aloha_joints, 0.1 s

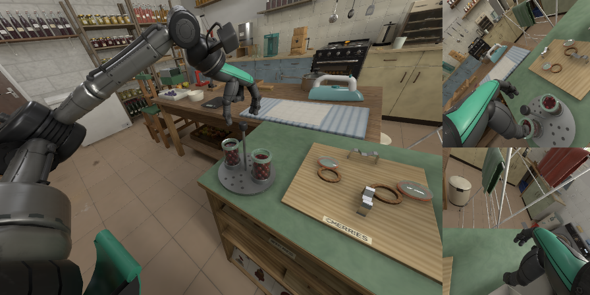R joints 132 45 -107 76 -108 89 -105, 662 -339 188, -1 -1 -100, 68 -74 0, 70, tips 15 4 124, 24 89 125, 6 89 125, -10 40 66, -21 39 60. L joints 126 69 -84 113 93 -77 24, 520 223 215, 0 0 -100, -92 39 0, 70, tips 15 -4 124, 24 -89 125, 6 -89 125, -10 -40 66, -21 -39 60. Torso joints 148. Base. Camera 190 51 382, 64 50 -58, 53 -84 -14
[2.196, 1.203, -1.459, 1.971, 1.620, -1.340, 0.412, 0.73, 0.015, -0.004, 0.124, 0.024, -0.089, 0.125, 0.006, -0.089, 0.125, -0.010, -0.040, 0.066, -0.021, -0.039, 0.060, 2.306, 0.784, -1.866, 1.332, -1.888, 1.553, -1.836, 0.73, 0.015, 0.004, 0.124, 0.024, 0.089, 0.125, 0.006, 0.089, 0.125, -0.010, 0.040, 0.066, -0.021, 0.039, 0.060, 0.148, 0.000, 0.000, 0.000]

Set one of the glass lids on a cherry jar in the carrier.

[2.216, 1.056, -1.472, 1.953, 1.564, -1.357, 0.584, 0.73, 0.015, -0.004, 0.124, 0.024, -0.089, 0.125, 0.006, -0.089, 0.125, -0.010, -0.041, 0.065, -0.021, -0.039, 0.060, 2.306, 0.783, -1.866, 1.330, -1.888, 1.552, -1.837, 0.73, 0.015, 0.005, 0.124, 0.024, 0.089, 0.126, 0.006, 0.089, 0.125, -0.010, 0.040, 0.066, -0.021, 0.039, 0.060, 0.149, 0.000, 0.000, 0.000]
